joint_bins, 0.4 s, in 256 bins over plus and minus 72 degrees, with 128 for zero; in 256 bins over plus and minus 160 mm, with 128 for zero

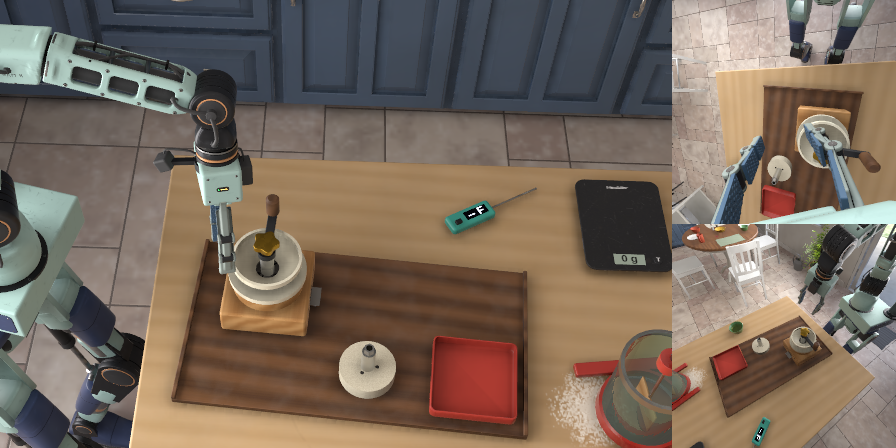R joints -32 4 -20 103 -13 73 -12, 442 24 1186, 6 -24 -97, -46 85 -24, 70. Torso joints 394. Camera 828 -855 2551, -13 57 -81, 97 25 2

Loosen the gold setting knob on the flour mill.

129 140 128 117 143 129 151 129 128
